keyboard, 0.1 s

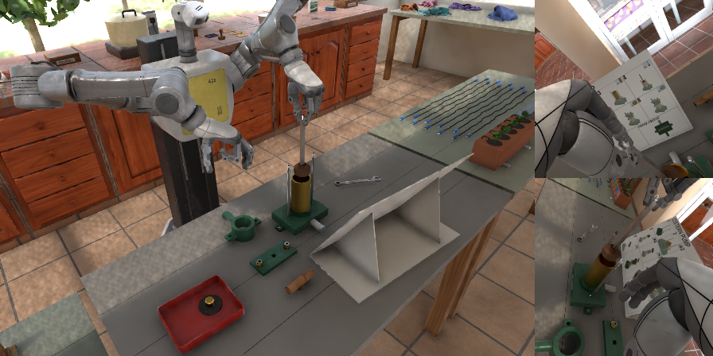R -119 501 788, 0 100 0, 98 0 18, 75, tips 11 5 134, 26 97 136, 7 97 135, -11 43 71. L 85 421 880, 0 100 0, -68 0 74, 0, tips 17 -40 133, 18 -59 135, 7 -49 68, -11 -46 60. Base. Camera 765, -2 57 82, 100 3 0

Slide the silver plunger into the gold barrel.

R> x1
